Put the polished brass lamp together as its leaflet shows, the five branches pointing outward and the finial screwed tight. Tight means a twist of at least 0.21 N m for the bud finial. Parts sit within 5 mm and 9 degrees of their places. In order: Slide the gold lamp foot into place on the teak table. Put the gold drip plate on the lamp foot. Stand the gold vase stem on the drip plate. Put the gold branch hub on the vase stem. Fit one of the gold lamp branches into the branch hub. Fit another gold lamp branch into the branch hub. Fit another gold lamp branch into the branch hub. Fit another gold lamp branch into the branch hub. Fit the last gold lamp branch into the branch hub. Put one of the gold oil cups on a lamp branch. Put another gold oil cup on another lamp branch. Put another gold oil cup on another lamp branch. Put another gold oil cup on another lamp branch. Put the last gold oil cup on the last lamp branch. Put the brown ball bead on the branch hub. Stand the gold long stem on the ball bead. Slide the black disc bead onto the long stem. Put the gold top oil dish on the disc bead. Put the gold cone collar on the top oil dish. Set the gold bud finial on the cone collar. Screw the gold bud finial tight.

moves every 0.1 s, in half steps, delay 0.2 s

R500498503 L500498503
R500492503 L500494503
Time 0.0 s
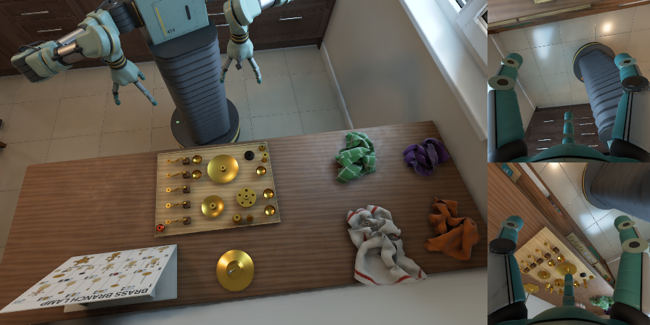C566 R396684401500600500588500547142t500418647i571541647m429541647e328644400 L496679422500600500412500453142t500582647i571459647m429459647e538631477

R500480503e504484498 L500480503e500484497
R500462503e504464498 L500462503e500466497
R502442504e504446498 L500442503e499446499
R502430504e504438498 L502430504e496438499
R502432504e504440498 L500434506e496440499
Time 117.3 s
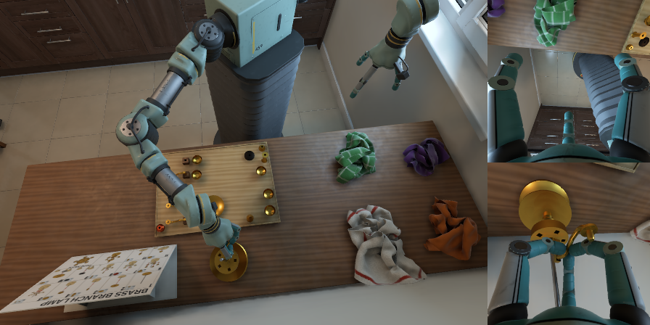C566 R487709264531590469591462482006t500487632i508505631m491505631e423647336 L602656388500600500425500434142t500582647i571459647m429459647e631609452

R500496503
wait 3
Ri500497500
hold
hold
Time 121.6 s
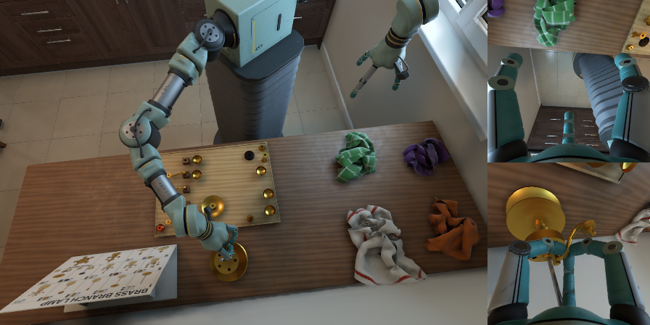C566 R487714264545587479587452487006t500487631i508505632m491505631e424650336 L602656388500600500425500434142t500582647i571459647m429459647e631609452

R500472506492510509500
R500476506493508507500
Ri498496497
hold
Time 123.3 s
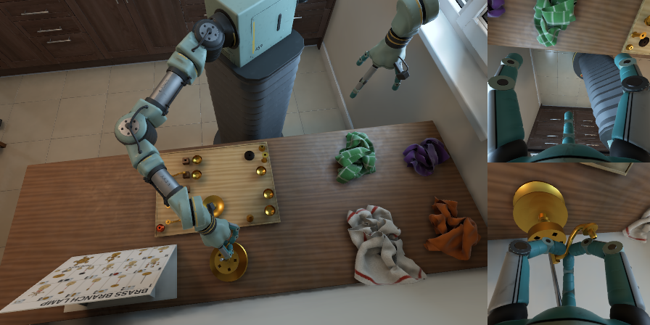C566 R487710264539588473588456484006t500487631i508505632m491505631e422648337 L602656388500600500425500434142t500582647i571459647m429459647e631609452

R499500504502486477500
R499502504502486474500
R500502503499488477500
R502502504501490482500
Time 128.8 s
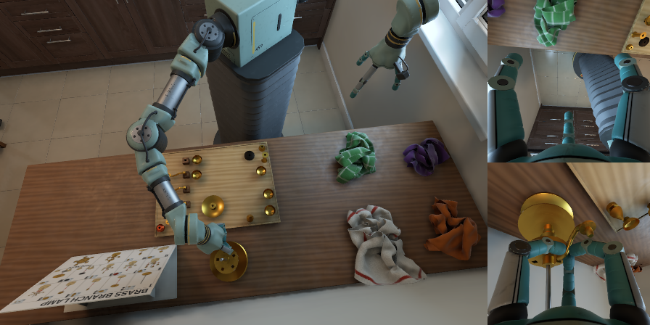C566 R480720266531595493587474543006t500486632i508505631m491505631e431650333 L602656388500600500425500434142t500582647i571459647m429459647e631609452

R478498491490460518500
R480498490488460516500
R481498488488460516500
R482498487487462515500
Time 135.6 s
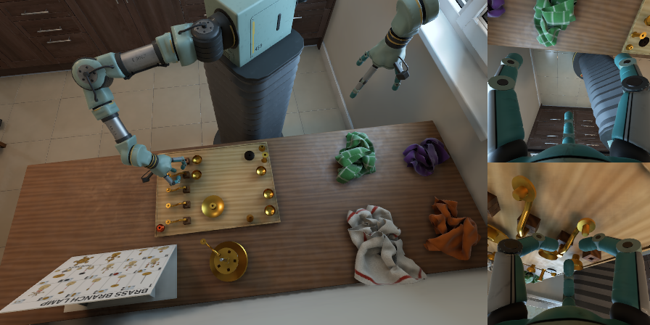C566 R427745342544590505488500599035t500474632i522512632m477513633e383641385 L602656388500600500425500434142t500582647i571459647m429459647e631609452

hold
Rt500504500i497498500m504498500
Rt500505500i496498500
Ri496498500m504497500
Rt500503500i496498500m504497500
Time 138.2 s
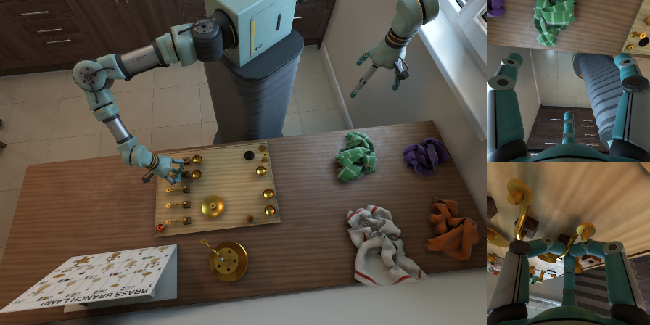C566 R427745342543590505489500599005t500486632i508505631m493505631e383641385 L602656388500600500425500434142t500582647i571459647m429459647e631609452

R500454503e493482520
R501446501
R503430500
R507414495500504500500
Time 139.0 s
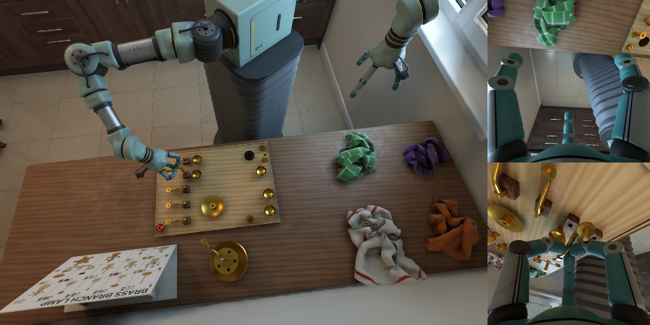C566 R428726340543590504493499600005t500486632i508505631m493505631e381631391 L602656388500600500425500434142t500582647i571459647m429459647e631609452

R556452438511548502500
R556458435511550502500
R556458435511550502500i500497500m501495499
R556458438511550502500
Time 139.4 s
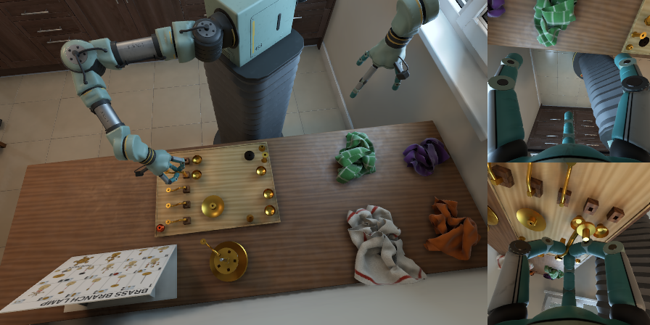C566 R436716330541591500518492598005t500486632i508505631m493505631e383629385 L602656388500600500425500434142t500582647i571459647m429459647e631609452

R556458438511550499500e521510447
R558458436510550498500e522514449
R558460436510552498500
R558462436510552498500
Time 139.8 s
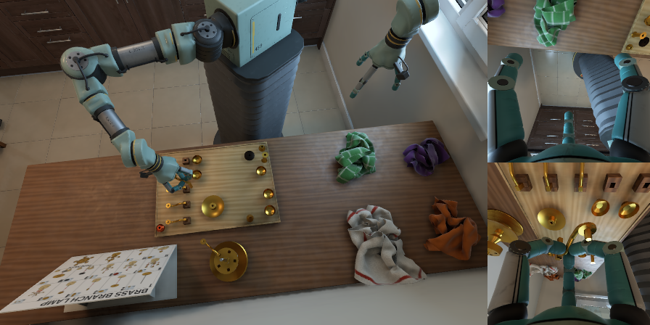C566 R445710319540592494544486589005t500486632i508504632m493504632e386630377 L602656388500600500425500434142t500582647i571459647m429459647e631609452

R556464435510552498500
R558466433510550498500
R559470435508550497500
R559474435508550497500
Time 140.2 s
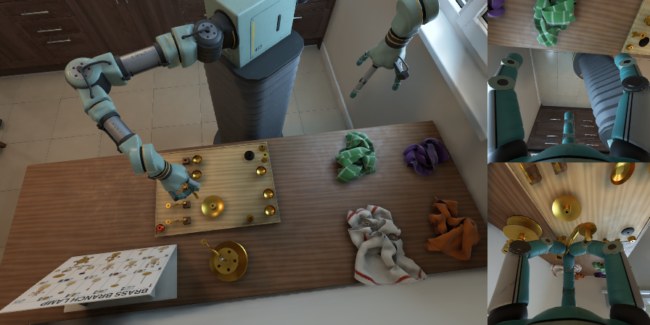C566 R455704308538592488567481571005t500486632i508504632m493504632e391632368 L602656388500600500425500434142t500582647i571459647m429459647e631609452

R560478433508550494500
R559482432508550494500
R560488433508550494500
R560490433508552494500
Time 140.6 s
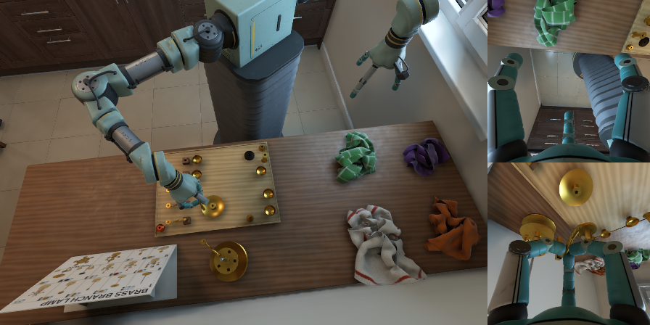C566 R464701296536592483584476549005t500486632i508504632m493504632e398635358 L602656388500600500425500434142t500582647i571459647m429459647e631609452

R562494432507552493500
R560496430508552491500
R562496429507550490500e566520439
R562498432507550490500e569516441
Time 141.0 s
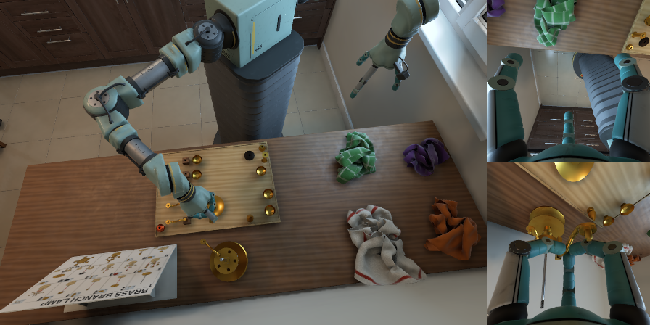C566 R474700285534591478593471522005t500486632i508504632m493504632e407639348 L602656388500600500425500434142t500582647i571459647m429459647e631609452

R558502433507548490500
R552508437504544490500
R540524444502534491500
R526540453503524494500
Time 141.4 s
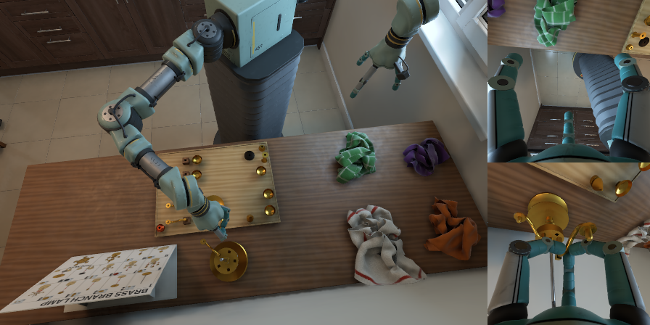C566 R483700273532591473594465495005t500486632i508504632m493504632e417641340 L602656388500600500425500434142t500582647i571459647m429459647e631609452

R513544468500514497500
R503536481
R498522493
hold
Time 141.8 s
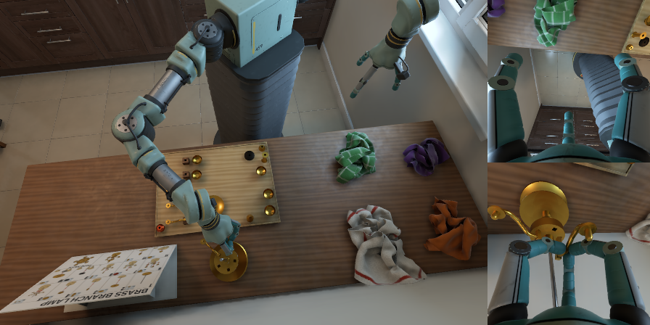C566 R488707265531590470591463482005t500486632i509504632m493504632e423645336 L603656388500600500425500434142t500582647i571459647m429459647e631609452

R500500503500500500500
hold
hold
hold
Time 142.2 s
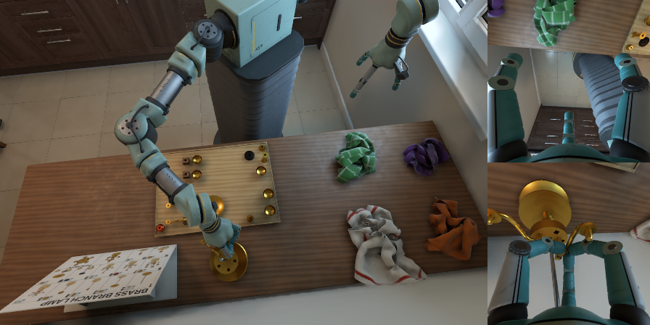C566 R487709264531590469591462481005t500486632i509504632m493504632e424645336 L602656388500600500425500434142t500582647i571459647m429459647e631609452

hold
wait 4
R499498504500504500500
R500500503497506500500
R502504504497510500500
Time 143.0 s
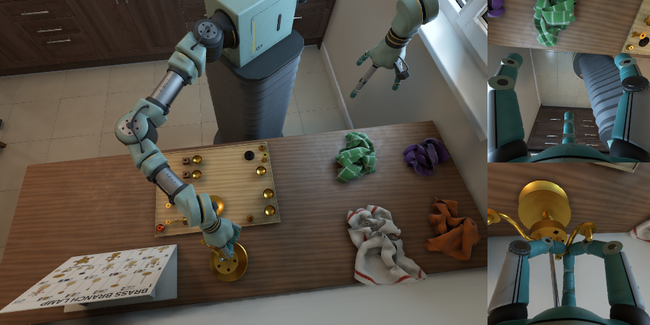C566 R488709264531590469591462481005t500486632i509504632m493504632e424645336 L602656388500600500425500434142t500582647i571459647m429459647e631609452

R502504504494512500500
R502506504496514499500
R500506506496510499500
R499508504497508500500
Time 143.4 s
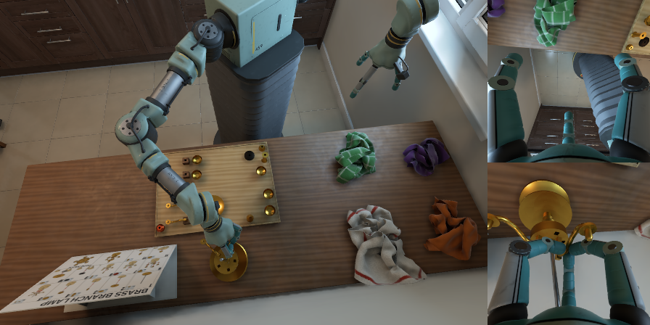C566 R488710264529589465589462476005t500486632i509504632m493504632e423646336 L602656388500600500425500434142t500582647i571459647m429459647e631609452

R500508503
hold
R500500503500500500500
hold
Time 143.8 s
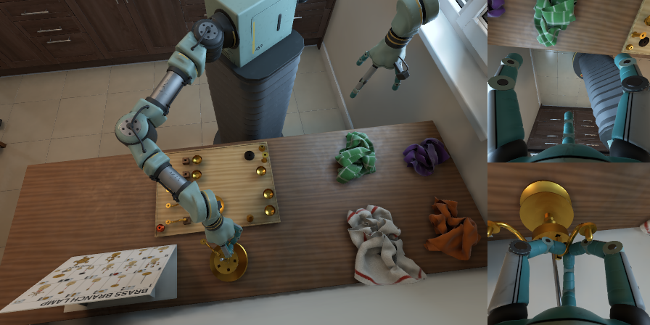C566 R488712264528589463589462474005t500486632i509504632m493504632e423646336 L602656388500600500425500434142t500582647i571459647m429459647e631609452

hold
hold
R502498504
R502500504
R502502504
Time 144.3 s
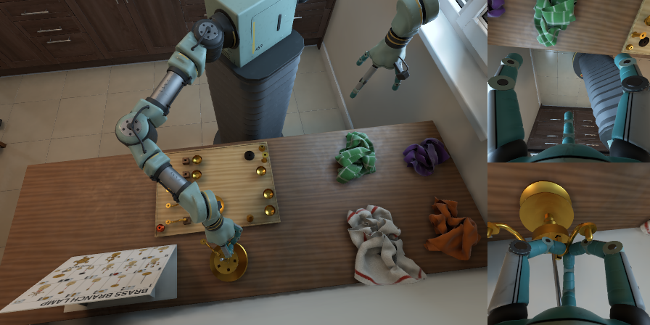C566 R488712264528589464589462474005t500486632i509504632m493504632e423646336 L602656388500600500425500434142t500582647i571459647m429459647e631609452

hold
R499500504
R497498503499498499500
hold
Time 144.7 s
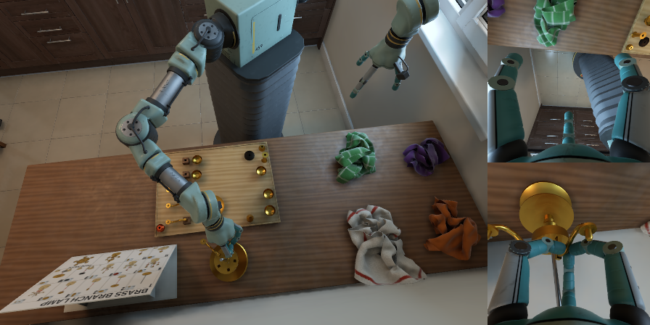C566 R488713264528589464589462474005t500486632i509504632m493504632e423647336 L602656388500600500425500434142t500582647i571459647m429459647e631609452

R497498503
R497498503
R497500503
hold
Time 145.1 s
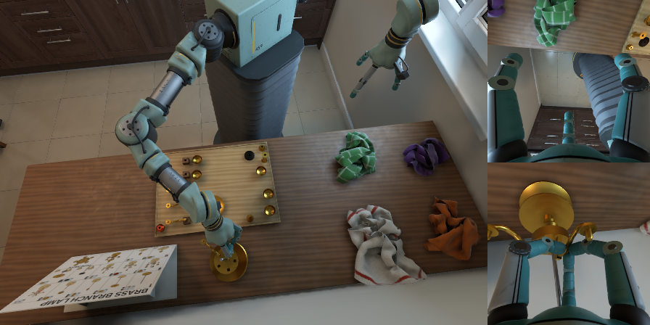C566 R487713264529589463589461475005t500486632i509504632m493504632e423647336 L602656388500600500425500434142t500582647i571459647m429459647e631609452

R499500501
hold
R500498503
hold
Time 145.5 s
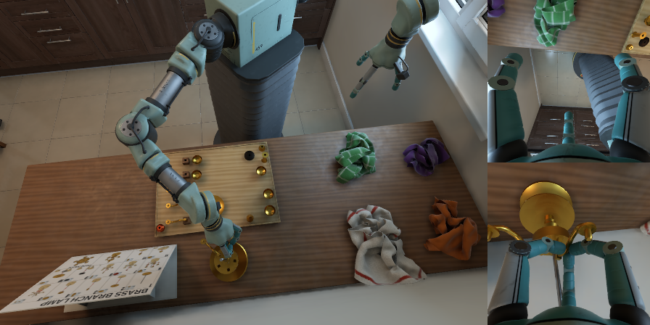C566 R487714264529589463589461475005t500486632i509504632m493504632e423647336 L602656388500600500425500434142t500582647i571459647m429459647e631609452

hold
R502496504499502504500
R503498506496502507500
R506500505495502512500
R507502507494500516500
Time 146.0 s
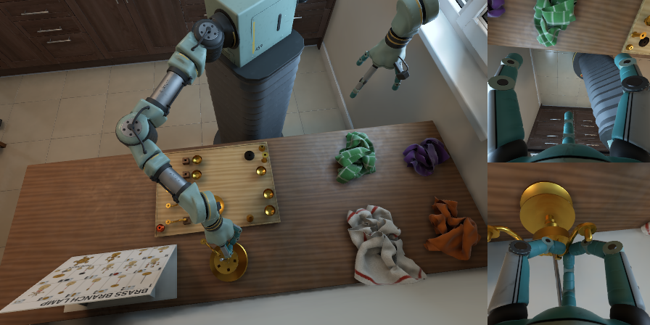C566 R487714264527589463589462474005t500486632i509504632m493504632e423647336 L602656388500600500425500434142t500582647i571459647m429459647e631609452

R507502507492500517500
R507502507492502517500
R506502505494502516500
R506504505495502512500
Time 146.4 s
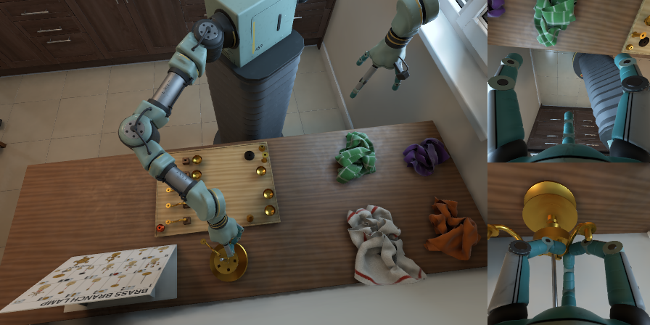C566 R488715264519589459592469475005t500486632i509504632m493504632e425647335 L602656388500600500425500434142t500582647i571459647m429459647e631609452

R504508504
R502510504499500504500
R499512504
R499512504499500501500
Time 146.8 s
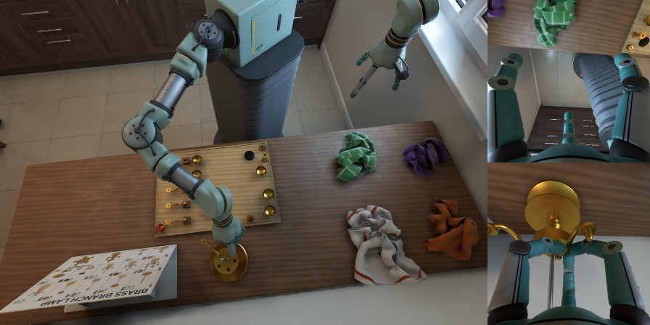C566 R489717264514589458593474475005t500486632i509504632m493504632e427648334 L602656388500600500425500434142t500582647i571459647m429459647e631609452

R500508503
hold
hold
hold
